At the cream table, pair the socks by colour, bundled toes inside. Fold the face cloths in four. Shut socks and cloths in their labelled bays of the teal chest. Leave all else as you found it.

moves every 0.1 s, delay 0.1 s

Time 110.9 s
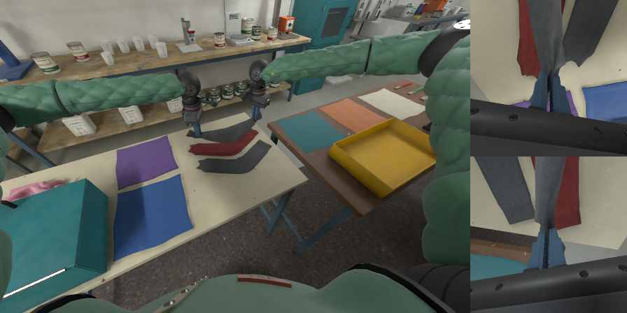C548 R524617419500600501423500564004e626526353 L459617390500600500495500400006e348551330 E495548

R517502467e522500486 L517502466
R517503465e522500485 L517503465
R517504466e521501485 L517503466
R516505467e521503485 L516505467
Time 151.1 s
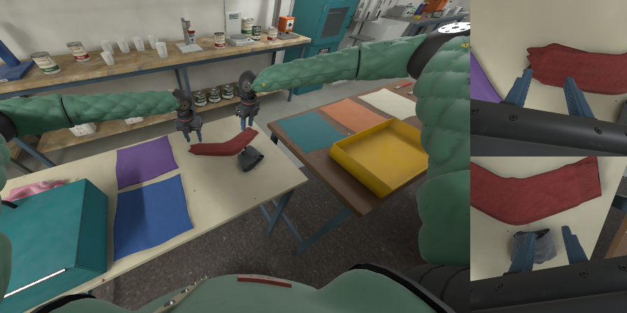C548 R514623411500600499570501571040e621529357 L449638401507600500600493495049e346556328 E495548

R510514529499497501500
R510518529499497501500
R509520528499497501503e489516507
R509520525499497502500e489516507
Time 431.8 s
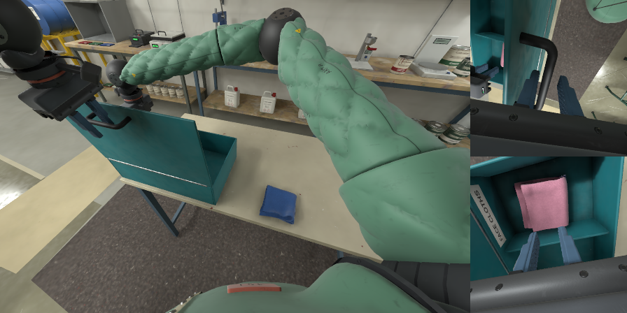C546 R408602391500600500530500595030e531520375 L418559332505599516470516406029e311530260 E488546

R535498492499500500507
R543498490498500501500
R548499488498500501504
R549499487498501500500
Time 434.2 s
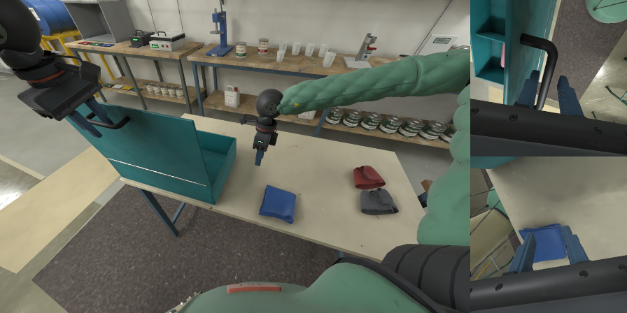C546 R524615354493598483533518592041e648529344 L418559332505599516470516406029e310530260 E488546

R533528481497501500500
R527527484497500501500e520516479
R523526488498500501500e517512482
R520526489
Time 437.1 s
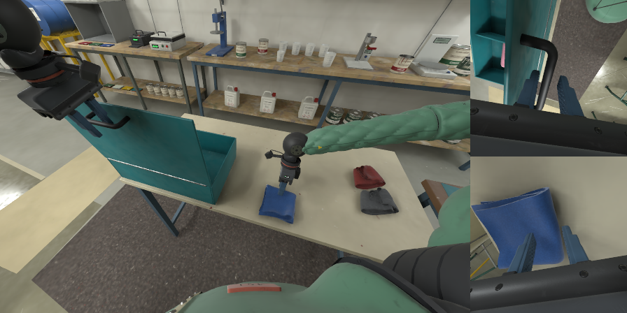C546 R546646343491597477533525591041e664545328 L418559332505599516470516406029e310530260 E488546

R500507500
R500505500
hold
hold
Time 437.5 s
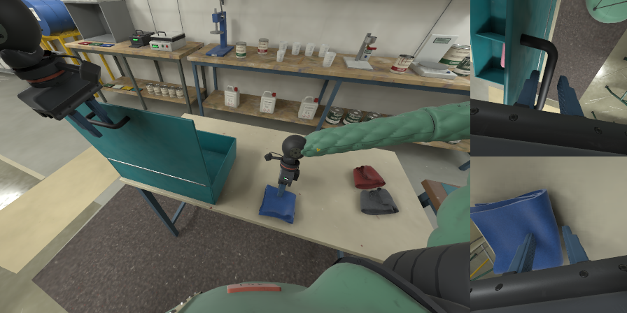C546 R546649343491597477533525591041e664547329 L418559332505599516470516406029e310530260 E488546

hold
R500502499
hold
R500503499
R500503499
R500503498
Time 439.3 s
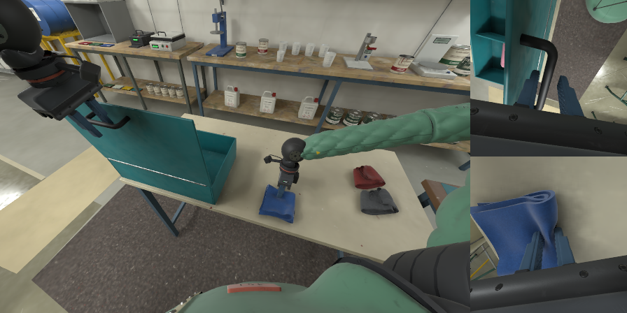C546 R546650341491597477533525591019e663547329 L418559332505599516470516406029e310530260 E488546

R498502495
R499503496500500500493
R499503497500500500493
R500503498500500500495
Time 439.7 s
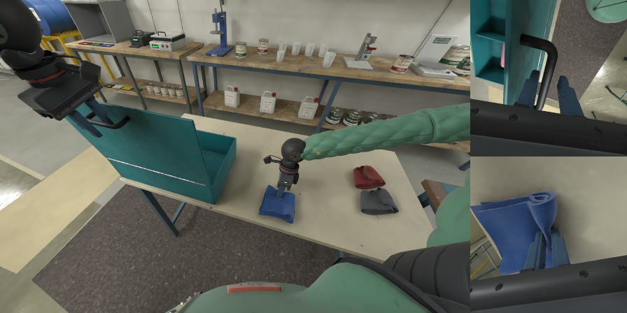C546 R545649340491597477533525591010e663547329 L418559332505599516470516406029e310530260 E488546

R500503498500500500495
R500503498500500500495
hold
R500503499
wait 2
R500500498
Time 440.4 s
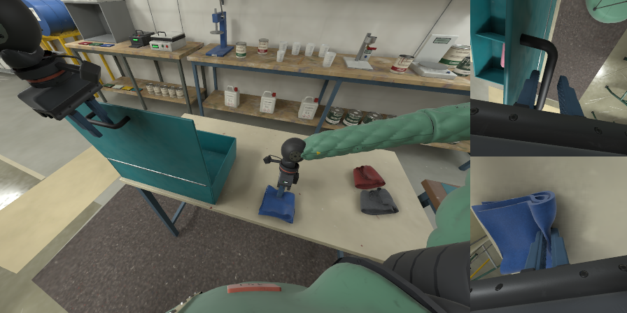C546 R545649339491597477533525591009e663547329 L418559332505599516470516406029e310530260 E488546

R500496498
R500491497
R500485497
R500479497500499499500
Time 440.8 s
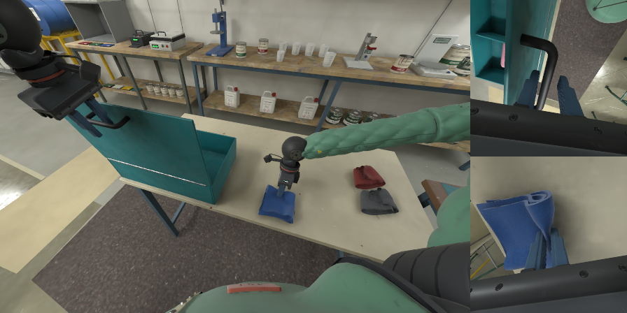C546 R545646339491597477533524591009e664547328 L418559332505599516470516406029e310530260 E488546

R500476498e503489497
R500473499e503487496
R499472499
R499471499
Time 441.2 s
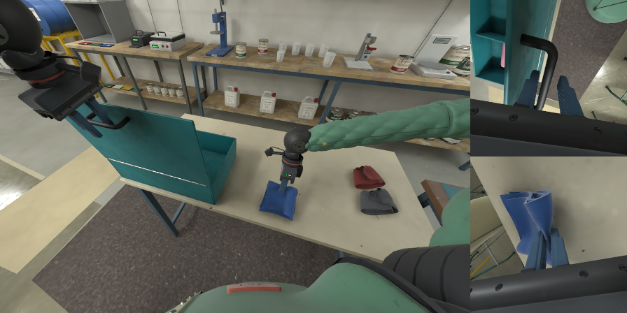C546 R545635339492597478532524592009e666543326 L418559332505599516470516406029e310530260 E488546

R499469500
R498469501
R497468501500499500500e500486499
R495466504
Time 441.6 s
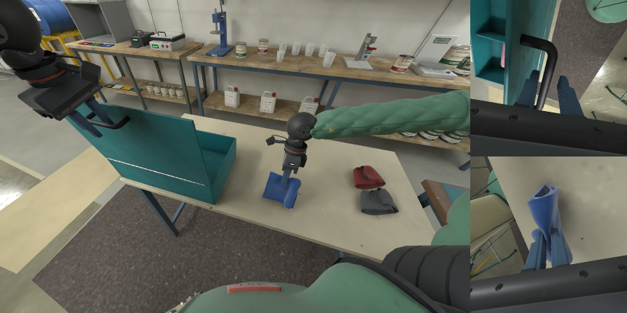C546 R544622339492597477532524592009e667540323 L418559332505599516470516406029e310530260 E488546

R493464507
R490464512500500500500
R487464515
R484466517501500500500e485479515
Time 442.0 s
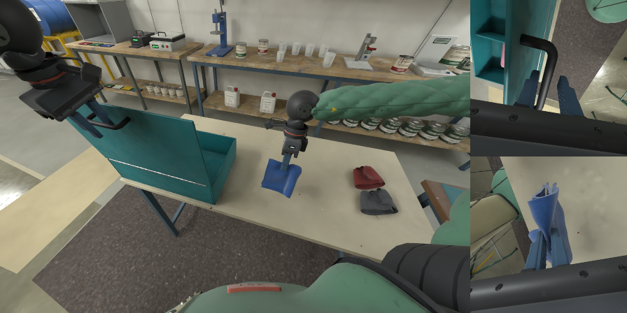C546 R541607343492597478532523592009e666534325 L418559332505599516470516406029e310530260 E488546

R482469518
R478471520
R475474521
R470477523500499500500
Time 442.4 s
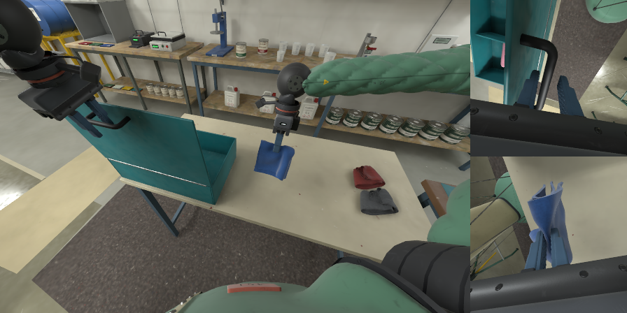C546 R532593352493597479532522592009e659525332 L418559332505599516470516406029e310530260 E488546

R466478525e463479530
R462481524500499500500e461478530
R459484522
R458489518
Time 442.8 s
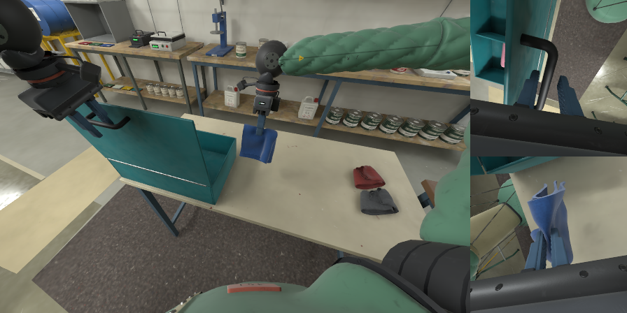C546 R517584362493597478531523592009e645517343 L418559332505599516470516406029e310530260 E488546

R457493514
R455496511e456490527
R453498510500499501500e454489525
R452498511
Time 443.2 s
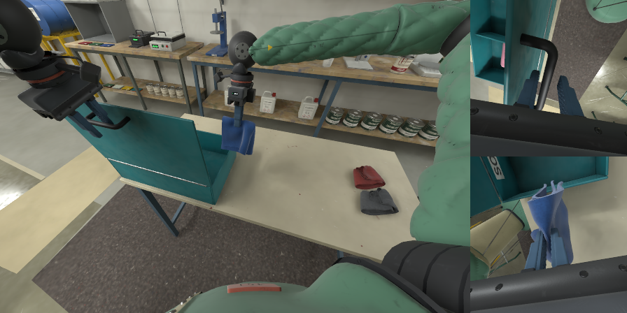C546 R498581369493597478531523592009e627512355 L418559332505599516470516406029e310530260 E488546

R452499511
R452499511
R451499511e449498520
R450499512e450497517
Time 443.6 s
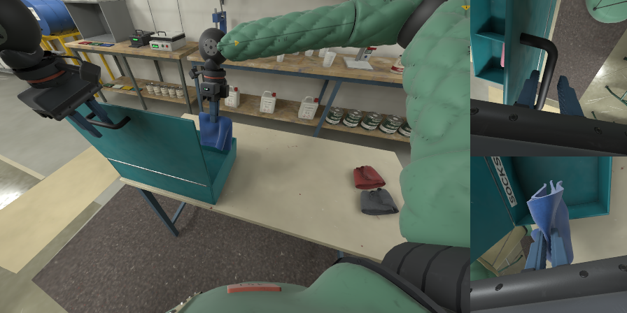C546 R478580374493597478530523593009e607509365 L418559332505599516470516406029e310530259 E488546

R451499511499500501500e450499515
R452499511
R455499511
R455500510
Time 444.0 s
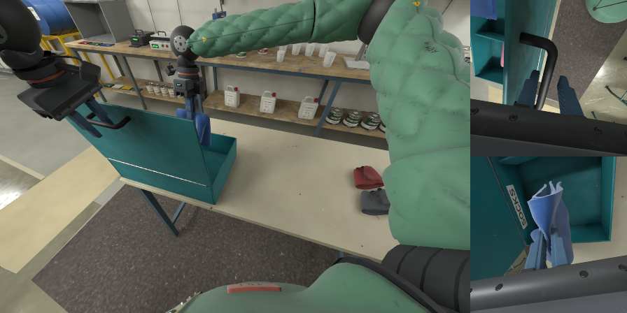C546 R457580379493597477530524592009e586508371 L418559332505599516470516406029e310530259 E488546

R457501509500499501500
R456501509499499501500e454507507
R458501509e455506505
R458502507499500501500e455506503
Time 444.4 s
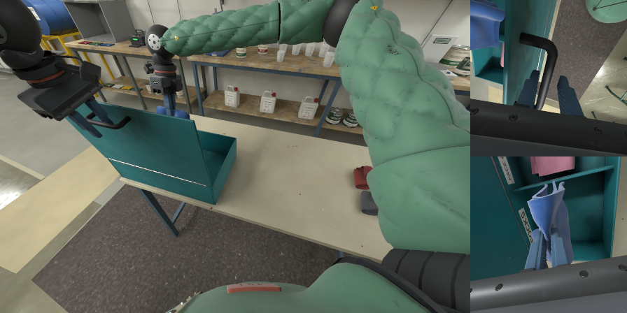C546 R438580384493597476529525592009e567510374 L418559332505599516470516406029e311530259 E488546

R459504506e456509502
R460505505499500501500
R464505504
R469505502499500501500
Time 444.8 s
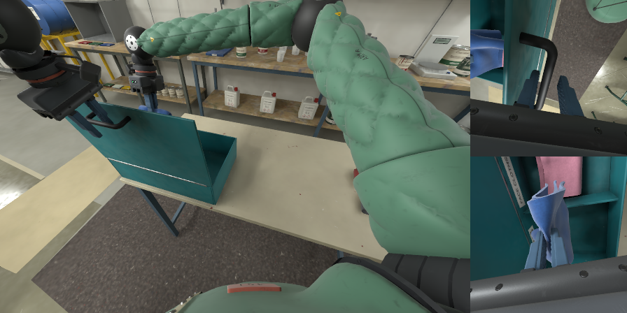C546 R420582386493596474529527592009e549513375 L418559332505599516470516406029e311530260 E488546

R472507500499500501500
R476511498498500501500
R479514495497500502500
R483516493
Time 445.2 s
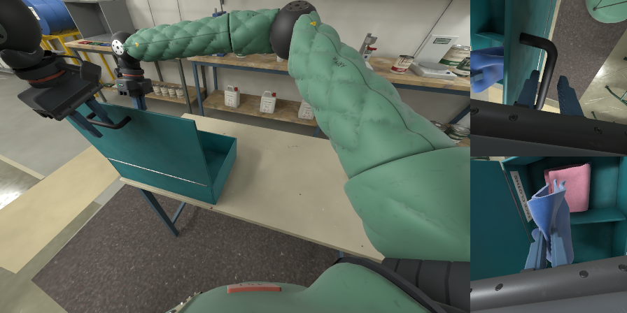C546 R408585387492596472529529591009e537517375 L418559332505599516470516406029e311529260 E488546

R487515493498500501500
R492512494498500501500
R496509495
R499505496499500501500
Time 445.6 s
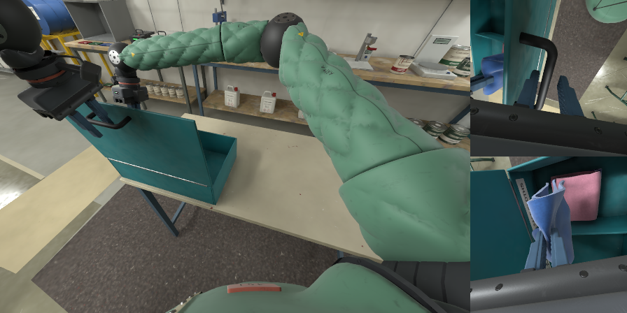C546 R403591384491595470529532590009e531522375 L418559332505599516470516406029e311529260 E488546

hold
R501500499
hold
hold
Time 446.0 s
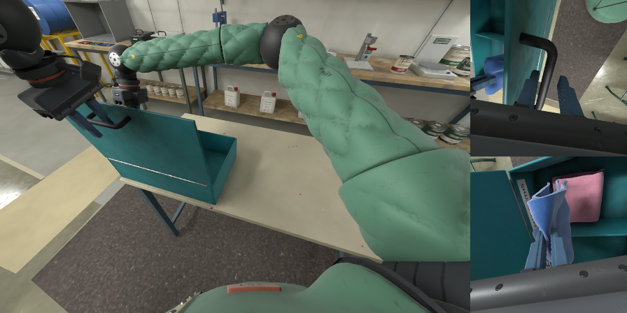C546 R402592384490595469529532590009e531523375 L418559332505599516470516406029e311529260 E488546

hold
R502500499
R503500499
hold
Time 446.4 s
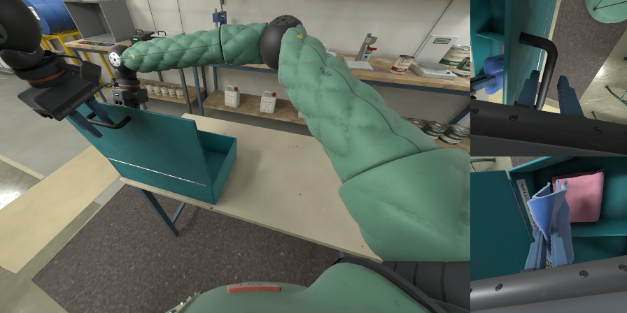C546 R403592384490595469529532590009e531523375 L418559332505599516470516406029e311529260 E488546

hold
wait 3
R500502496499500500500
R498505493498500501500
R496509489497500501500
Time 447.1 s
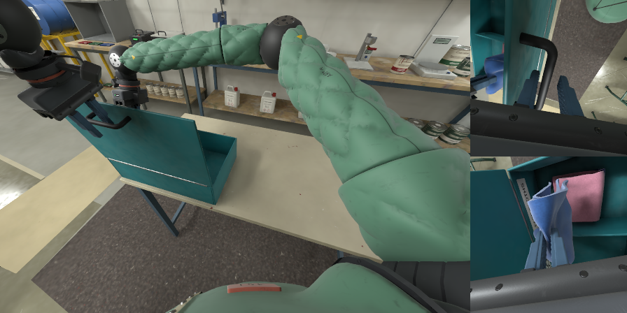C546 R402593383490594469529533590009e531524375 L418559332505599516470516406029e311529260 E488546

R496511486496500501500
R495514484496500502500e493512501
R495516483495500502500
R496516485494500502500
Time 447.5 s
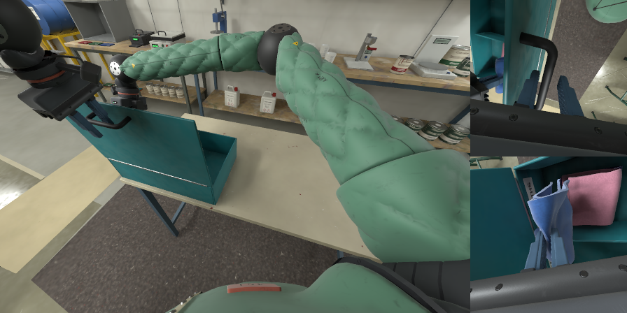C546 R400598378489593464528538588009e530527376 L418559332505599516470516406029e311530260 E488546

R497516487494500502500
R498516489495500502500
R498515490495500502500
R499514493495500502500
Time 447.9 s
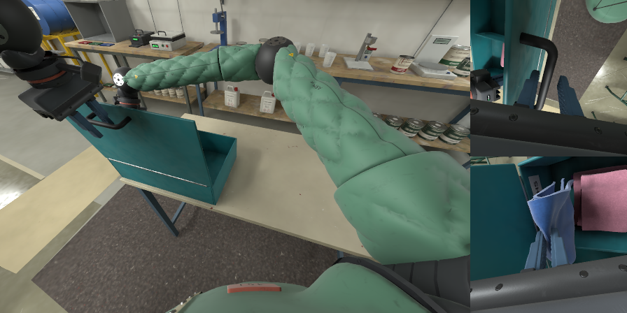C546 R398605373486589457527545585009e529534377 L418559332505599516470516406029e311530260 E488546

R501512498496500502500
R503512504497500501500
R504512508497500501500
R505510511
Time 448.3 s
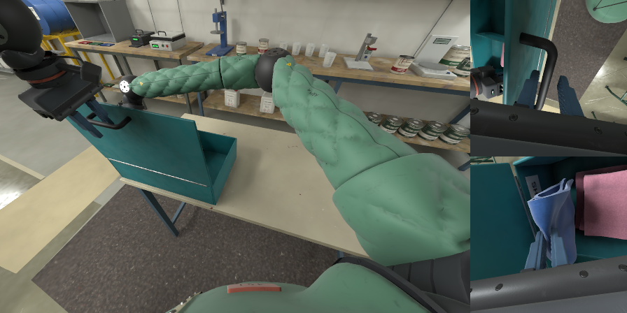C546 R398610373485587452526550582009e529541377 L418559332505599516470516406029e311530260 E488546

R506508513
R506507514499500500500
R506506514
R506506515
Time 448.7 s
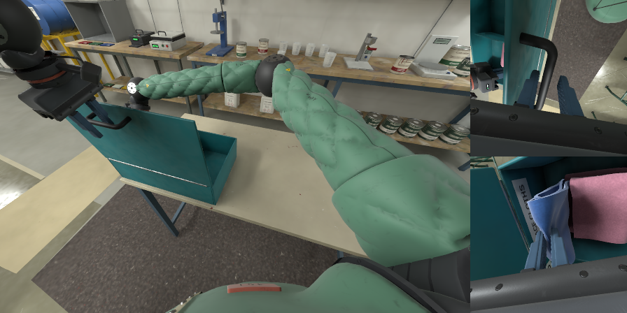C546 R400614379485586451526552582009e530544378 L418559332505599516470516406029e311530260 E488546

R507506515
R507507516501500500500
R507508516502500500500
R506509515503500499500
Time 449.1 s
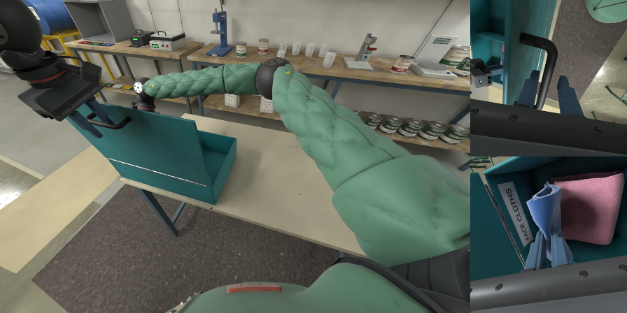C546 R402616386485586451526551582009e530547378 L418559332505599516470516406029e311530260 E488546

R506510515504500499500
R505510513504500499500
R506511513504500499500
R506512512505500499500
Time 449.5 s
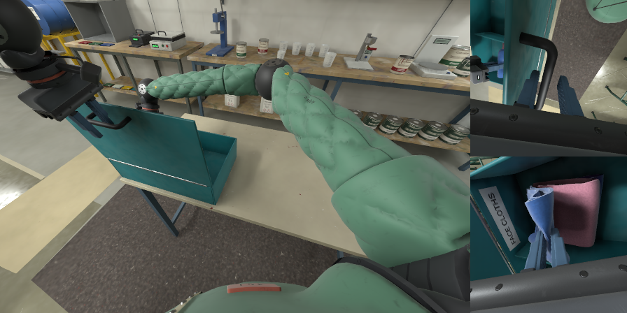C546 R404621392486589456527546584009e530547378 L418559332505599516470516406029e311530260 E488546

R505512512507500498500
R504512510508500498500
R504512509507500498500
R504514507507500498500e492496498
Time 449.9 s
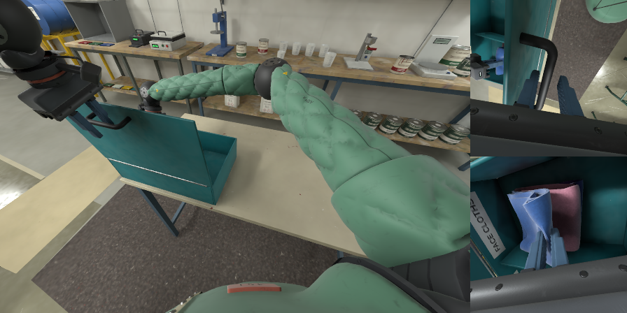C546 R406626397489593464528538588009e529547378 L418559332505599516470516406029e311530260 E488546

R504513506508500498500
R503511505508500498500
R503510504508500498500
R502508502506500498500
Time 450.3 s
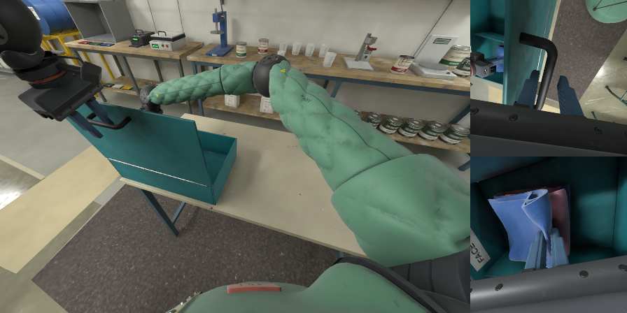C546 R407631400491596474529528592009e528544377 L418559332505599516470516406029e311530260 E488546

R501505501504500499500
R502503500502500499500
hold
hold
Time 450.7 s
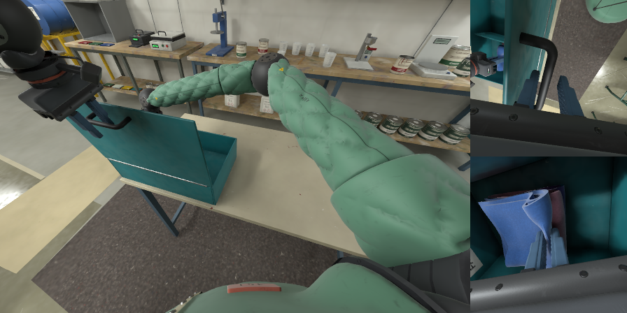C546 R407633400493597478530523593008e527543377 L418559332505599516470516406029e311530260 E488546

R501500499501500500500
R501500499501500500510
R501500500
R501500501501500500509
R501500501503500499500
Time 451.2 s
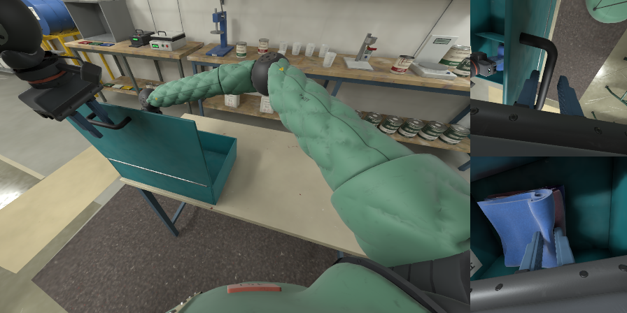C546 R407633401493597479530522593019e527543377 L418559332505599516470516406029e311530260 E488546

R502499502504500499504
R503498505505500499500
R504497509507500498500
R504497510508500498500
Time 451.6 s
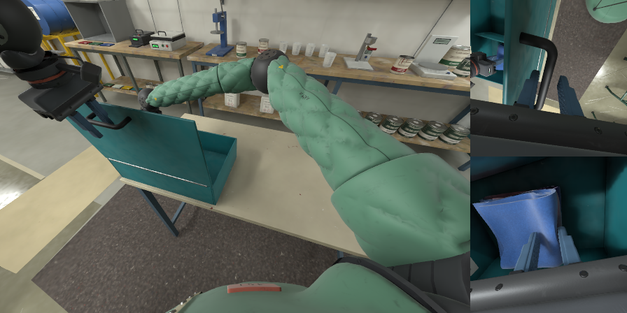C546 R408633402495598484530517594028e526541377 L418559332505599516470516406029e311530260 E488546

R504498510507500498503
R505498510506500498500
R505496510506500498503
R504493507505500499500
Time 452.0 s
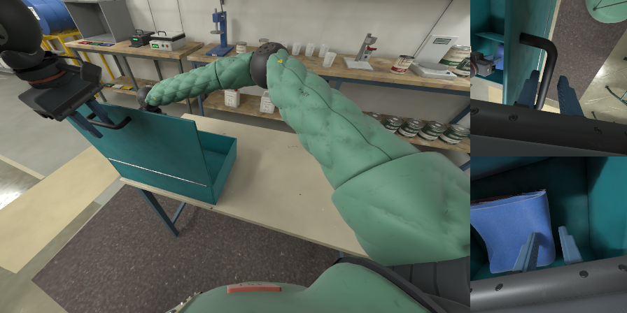C546 R409632407498600493530507595031e525536376 L418559332505599516470516406029e311530260 E488546

R502490502504500499500
R501485500
R501480499502500499505
R501475497
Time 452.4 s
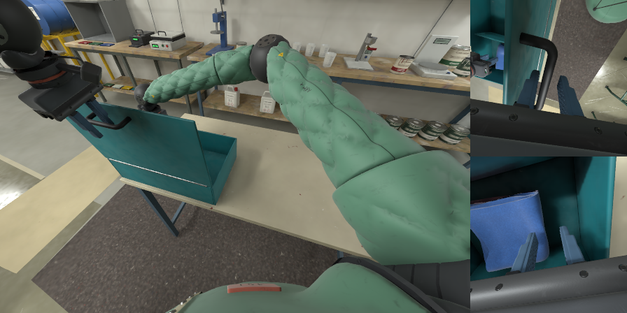C546 R409628409500600499530501595034e525532375 L418559332505599516470516406029e311530260 E488546

R499472493
R498469491
R498467489
R499465487e500479495
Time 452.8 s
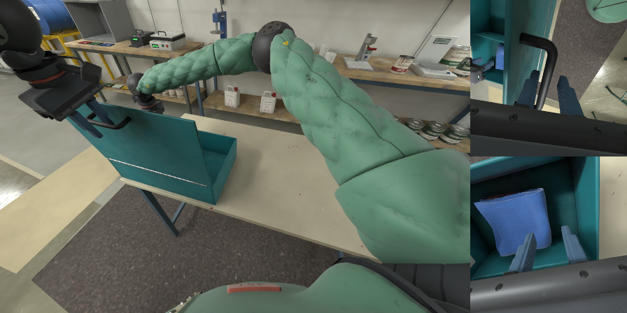C546 R409616407500600500530499595039e526525375 L418559332505599516470516406029e311530260 E488546

R499466485500500500503
R499469484
R499472485
R499478488
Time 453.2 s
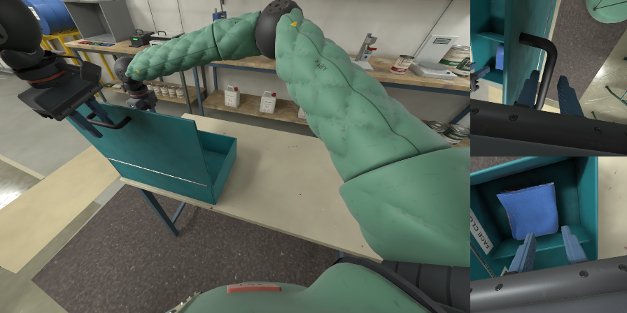C546 R408602401500600501530499595042e527515373 L418559332505599516470517406029e311529260 E488546

R500485491
R501492494
hold
R501500499
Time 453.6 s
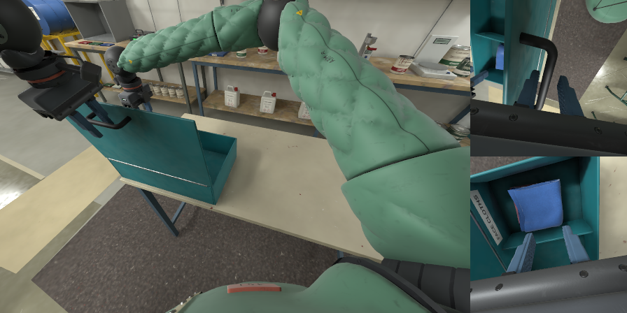C546 R407595397500600501530499595042e528511372 L418559332505599516470516406029e311529260 E488546

hold
R503500499
R509500497
R517500495500500501507
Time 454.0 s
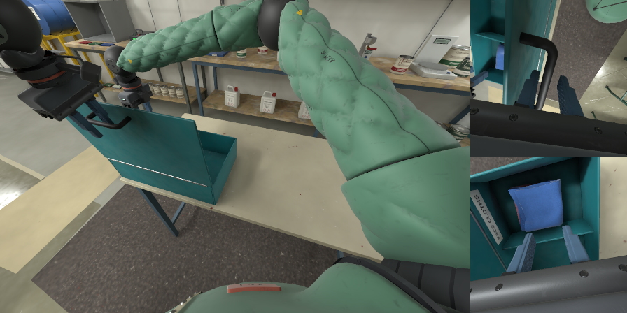C546 R407595397500600500530499595042e528511372 L418559332505599516470516406029e311529260 E488546

R527500493
R536500492500499500514
R544500490
R548500488500499500506e542491502
